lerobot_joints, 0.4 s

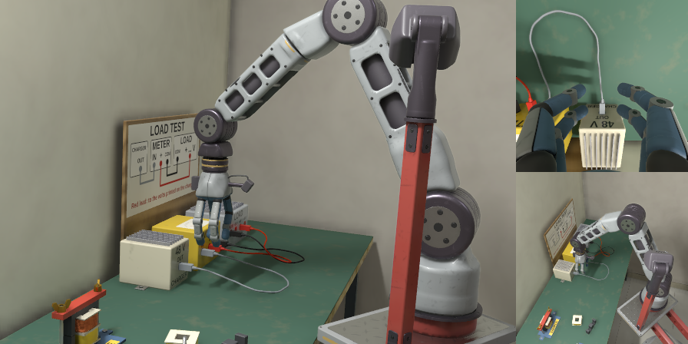R joints -28 23 111 0 47 -100, 738 230 126, -2 -1 -100, -60 80 1, 45, tips 18 -31 146, 18 31 147, -18 31 146, -18 -30 146. Torso joints 357. Base. Camera -388 990 492, 78 -61 -16, -61 -79 6
{"j1.pos": -27.6, "j2.pos": 23.2, "j3.pos": 111.1, "j4.pos": 0.1, "j5.pos": 47.2, "j6.pos": -99.5, "grip.pos": 36, "thumb_x.pos": 18.1, "thumb_y.pos": -30.7, "thumb_z.pos": 146.5, "index_x.pos": 18.4, "index_y.pos": 30.6, "index_z.pos": 146.8, "middle_x.pos": -18.4, "middle_y.pos": 30.9, "middle_z.pos": 146.4, "ring_x.pos": -18.4, "ring_y.pos": -30.3, "ring_z.pos": 146.5, "t1.pos": 357.1, "forward.pos": 0.0, "left.pos": 0.0, "turn_left.pos": 0.0}

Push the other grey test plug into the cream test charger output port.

{"j1.pos": -26.7, "j2.pos": 13.9, "j3.pos": 118.1, "j4.pos": 0.5, "j5.pos": 47.9, "j6.pos": -98.4, "grip.pos": 36, "thumb_x.pos": 18.1, "thumb_y.pos": -30.5, "thumb_z.pos": 146.4, "index_x.pos": 18.4, "index_y.pos": 30.5, "index_z.pos": 147.0, "middle_x.pos": -18.4, "middle_y.pos": 31.4, "middle_z.pos": 146.1, "ring_x.pos": -18.4, "ring_y.pos": -30.8, "ring_z.pos": 145.9, "t1.pos": 357.1, "forward.pos": 0.0, "left.pos": 0.0, "turn_left.pos": 0.0}
